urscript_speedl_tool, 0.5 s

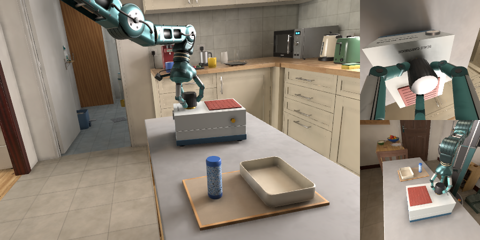R 18 222 974, 16 96 24, 53 -29 80, 50, tips 0 -33 151, 29 17 152, -28 16 152. Base. Camera 1178, -2 29 96, 100 8 0

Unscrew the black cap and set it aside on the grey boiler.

speedl(in_tool([-0.003, 0.002, -0.001, 0.01, 0.65, -2.06]), a=5)
rq_move(195)
set_thumb([0.000, 0.000, 0.000])
set_index([0.000, 0.000, 0.000])
set_middle([0.000, 0.000, 0.000])
set_base([0.000, 0.000, 0.000])
